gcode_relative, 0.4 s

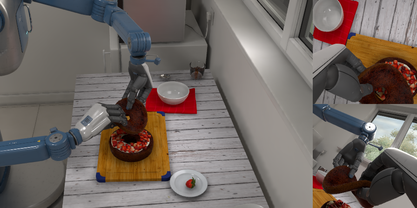R 563 -381 167, 70 48 -52, 43 30 85, 9, tips 21 50 177, 30 80 178, 6 81 178, -18 74 173, -39 77 155. L 628 -290 163, -47 -49 -74, -50 -54 67, 9, tips 21 -50 177, 30 -80 179, 6 -81 178, -18 -74 173, -39 -76 155. Camera 568 -1673 1145, 10 81 -57, 99 -11 1

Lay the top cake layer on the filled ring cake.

T1 G91 G1 X19.7 Y-43.7 Z-13.5 A0.2 B-0.2 C3.8 S4.5
T2 G91 G1 X12.6 Y-32.1 Z-17.2 A0.2 B0.0 C3.0 S0.6
